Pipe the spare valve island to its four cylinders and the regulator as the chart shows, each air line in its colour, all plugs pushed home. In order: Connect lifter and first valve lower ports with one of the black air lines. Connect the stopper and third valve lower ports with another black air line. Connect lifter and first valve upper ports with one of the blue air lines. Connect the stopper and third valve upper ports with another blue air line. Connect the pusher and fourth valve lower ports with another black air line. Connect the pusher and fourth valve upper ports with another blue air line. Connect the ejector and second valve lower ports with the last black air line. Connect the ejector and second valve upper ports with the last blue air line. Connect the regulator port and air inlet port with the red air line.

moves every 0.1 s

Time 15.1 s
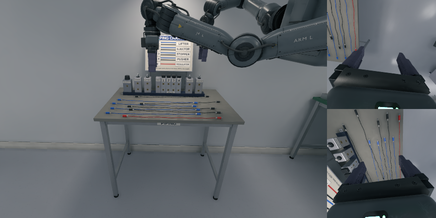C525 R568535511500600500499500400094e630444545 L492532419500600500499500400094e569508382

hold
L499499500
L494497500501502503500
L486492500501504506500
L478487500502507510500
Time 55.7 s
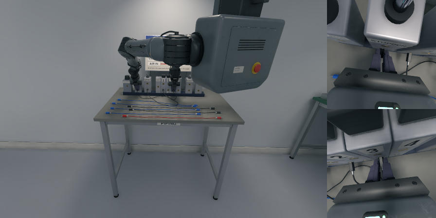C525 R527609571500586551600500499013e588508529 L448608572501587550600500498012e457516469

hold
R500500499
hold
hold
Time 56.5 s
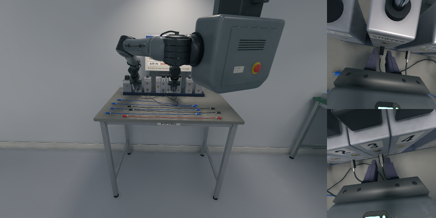C525 R527606568501586551600500497025e588506529 L448605570500587550600500500026e455513466

R504484477500514500500 L495486479500488500500
R508488473500521499500e483497489 L490490479500481500500
R512494469499526499500e476495484 L484495481500477500500
R515497468500529500500e475489481 L479498483500475500500
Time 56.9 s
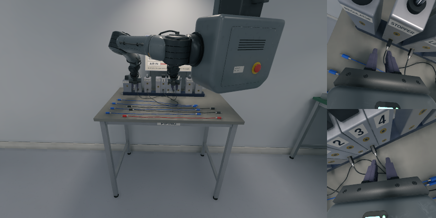C525 R530601557515587548595500469025e582504525 L444601561487586549597500526026e448509459

R518499469500530500500e477488481 L476499484500475500500
R519500468500530499500e479490481 L476500484500475500500
R518500467500530499500e482490482 L476501484500474500500
R518500467499530500500e486489485 L476500484499474500500
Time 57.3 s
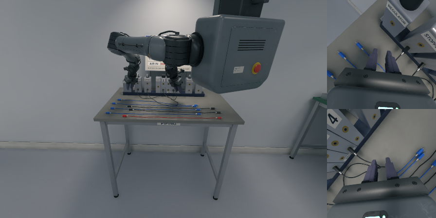C525 R538601542535586537572501431025e573499518 L433601554469586540579500561026e447510458

R517500468499531500500e491493490 L477501485499474500500
R517501468500531499500e493493491 L478501485500474500500
R514504471500530499500e496498495 L481504486500475500500
R510509478499530500500e499511502 L485510489500475500500
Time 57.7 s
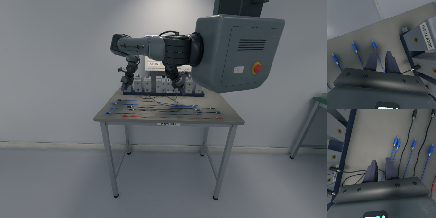C525 R544601528547586517534501406025e570496514 L423601547457587525550499587026e450512461

R507514487499528500500e500513503 L492515494500476500500
R503518493499525500500e498515501 L497517496499478500500
R500518496500519500500e499517502 L499517497499484501500
R500514499500511500500e499516501 L500514499500491501500
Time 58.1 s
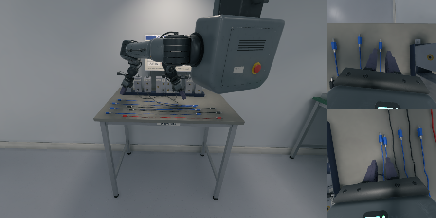C525 R546608524550586498497500400025e569503515 L421608545451587510520500598026e460520471

R500510500 L500510499500496500500
R500507500500501500500 L500506500500498500500
L500503501
hold
